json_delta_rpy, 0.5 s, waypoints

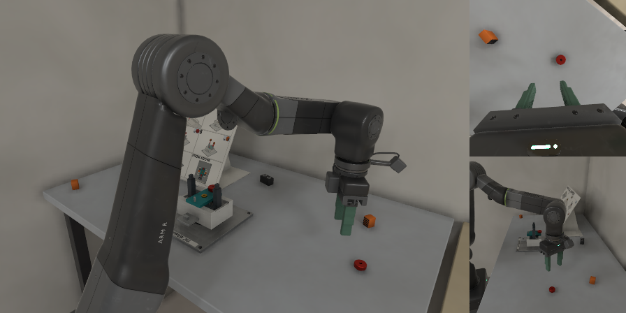R 491 -287 891, 0 1 -100, -94 -35 0, 50. Base. Camera -154 -327 1284, 84 39 -37, 42 -91 0

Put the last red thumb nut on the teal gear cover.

{"arm": {"position": {"x": -23.5, "y": -51.9, "z": -44.9}, "rotation": {"roll": -0.1, "pitch": 0.0, "yaw": 10.5}}}
